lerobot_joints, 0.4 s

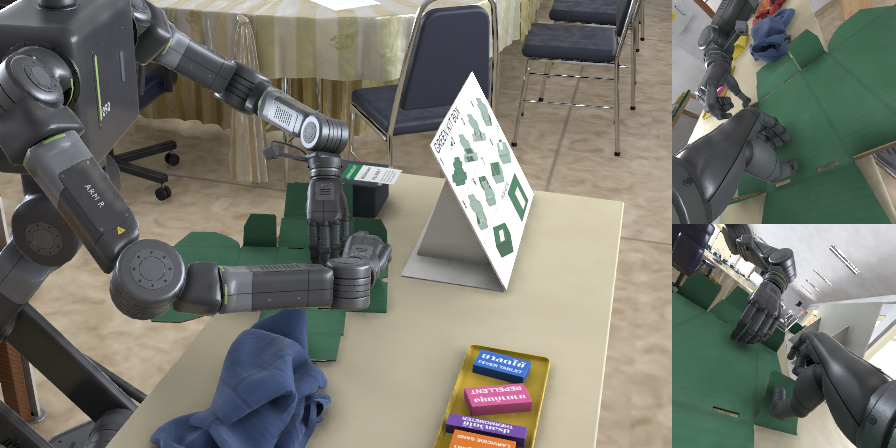R joints 44 27 -52 64 122 -57 -88, 503 -39 42, 5 57 -82, 8 81 58, 30, tips 16 16 107, 16 78 108, 6 43 74, -10 40 66, -22 39 60. L joints 44 38 -61 98 75 -59 -36, 412 77 18, 0 -1 -100, -15 99 -1, 29, tips 15 -24 125, 21 -69 126, 4 -67 126, -12 -68 122, -28 -69 110. Torso joints 314. Base. Camera 625 -1453 869, -10 88 -46, 99 12 0
{"right_j1.pos": 43.6, "right_j2.pos": 26.5, "right_j3.pos": -51.7, "right_j4.pos": 64.4, "right_j5.pos": 121.8, "right_j6.pos": -57.3, "right_j7.pos": -88.5, "right_grip.pos": 31, "right_thumb_x.pos": 16.1, "right_thumb_y.pos": 16.2, "right_thumb_z.pos": 106.9, "right_index_x.pos": 15.8, "right_index_y.pos": 78.3, "right_index_z.pos": 107.6, "right_middle_x.pos": 6.1, "right_middle_y.pos": 43.3, "right_middle_z.pos": 73.9, "right_ring_x.pos": -9.8, "right_ring_y.pos": 40.2, "right_ring_z.pos": 66.1, "right_little_x.pos": -21.6, "right_little_y.pos": 39.0, "right_little_z.pos": 59.7, "left_j1.pos": 44.0, "left_j2.pos": 37.5, "left_j3.pos": -61.5, "left_j4.pos": 98.0, "left_j5.pos": 75.1, "left_j6.pos": -59.1, "left_j7.pos": -36.2, "left_grip.pos": 30, "left_thumb_x.pos": 15.4, "left_thumb_y.pos": -24.5, "left_thumb_z.pos": 124.5, "left_index_x.pos": 21.5, "left_index_y.pos": -69.2, "left_index_z.pos": 125.8, "left_middle_x.pos": 3.9, "left_middle_y.pos": -67.5, "left_middle_z.pos": 125.6, "left_ring_x.pos": -12.3, "left_ring_y.pos": -67.7, "left_ring_z.pos": 121.5, "left_little_x.pos": -27.8, "left_little_y.pos": -69.3, "left_little_z.pos": 109.6, "t1.pos": 313.9, "forward.pos": 0.0, "left.pos": 0.0, "turn_left.pos": 0.0}

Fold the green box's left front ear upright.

{"right_j1.pos": 43.3, "right_j2.pos": 24.0, "right_j3.pos": -53.2, "right_j4.pos": 60.4, "right_j5.pos": 123.0, "right_j6.pos": -56.6, "right_j7.pos": -92.0, "right_grip.pos": 31, "right_thumb_x.pos": 15.1, "right_thumb_y.pos": 16.2, "right_thumb_z.pos": 106.9, "right_index_x.pos": 15.5, "right_index_y.pos": 78.3, "right_index_z.pos": 107.5, "right_middle_x.pos": 6.1, "right_middle_y.pos": 43.4, "right_middle_z.pos": 74.5, "right_ring_x.pos": -10.3, "right_ring_y.pos": 40.2, "right_ring_z.pos": 66.2, "right_little_x.pos": -20.8, "right_little_y.pos": 39.1, "right_little_z.pos": 59.7, "left_j1.pos": 43.3, "left_j2.pos": 37.7, "left_j3.pos": -61.7, "left_j4.pos": 97.2, "left_j5.pos": 75.1, "left_j6.pos": -58.6, "left_j7.pos": -37.3, "left_grip.pos": 34, "left_thumb_x.pos": 12.3, "left_thumb_y.pos": -19.6, "left_thumb_z.pos": 125.6, "left_index_x.pos": 21.4, "left_index_y.pos": -66.2, "left_index_z.pos": 125.7, "left_middle_x.pos": 3.9, "left_middle_y.pos": -67.5, "left_middle_z.pos": 125.6, "left_ring_x.pos": -12.1, "left_ring_y.pos": -68.1, "left_ring_z.pos": 121.9, "left_little_x.pos": -27.8, "left_little_y.pos": -69.0, "left_little_z.pos": 109.6, "t1.pos": 313.6, "forward.pos": 0.0, "left.pos": 0.0, "turn_left.pos": 0.0}
